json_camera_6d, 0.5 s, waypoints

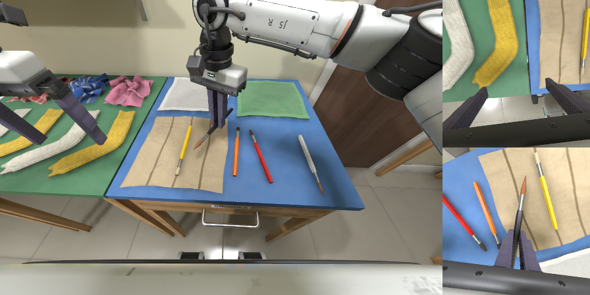R -9 -77 455, 0 62 78, -85 -42 33, 13. L -339 -22 335, 0 62 78, 100 0 0, 128. Base. Head 0 52. Camera 1178, 0 -62 -78
{"right": {"position": [-0.009, -0.077, 0.455], "rotation": [-0.534, 0.662, -0.525, -0.845, -0.417, 0.334], "gripper": 0.013}, "left": {"position": [-0.339, -0.022, 0.335], "rotation": [0.000, -0.784, 0.621, 1.000, 0.001, 0.001], "gripper": 0.128}, "base": [0.000, 0.000, 0.000], "head": [0.001, 0.901]}

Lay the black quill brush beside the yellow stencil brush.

{"right": {"position": [-0.063, -0.053, 0.449], "rotation": [-0.228, 0.761, -0.607, -0.974, -0.181, 0.139], "gripper": 0.010}, "left": {"position": [-0.339, -0.022, 0.335], "rotation": [0.000, -0.784, 0.621, 1.000, 0.001, 0.000], "gripper": 0.128}, "base": [0.000, 0.000, 0.000], "head": [0.004, 0.901]}
